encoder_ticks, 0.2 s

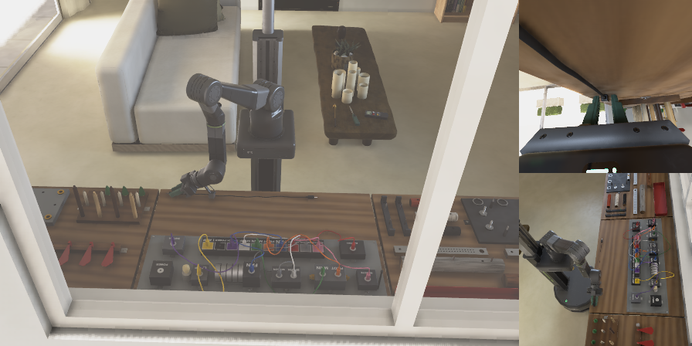R joints 35 69 111 -119 55 0, 377 -384 15, -10 -82 -57, 99 -12 0, 21. Torso joints 524. Base. Camera 1991 12 1422, -78 -2 -63, -3 100 0
2451,2836,3308,698,2676,2049,21,524,0,0,2048

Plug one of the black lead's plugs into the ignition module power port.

2451,2836,3308,698,2675,2048,0,524,0,0,2048
